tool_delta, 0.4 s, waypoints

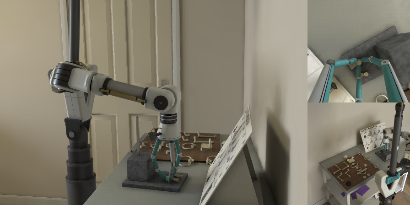R 42 452 1149, -1 100 5, -23 -5 97, 13, tips 0 -12 199, 12 7 199, -11 7 199. Camera 485, 0 16 99, 100 3 0

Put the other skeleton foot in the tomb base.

R501499503500500500487t500507498i490495496m509494496
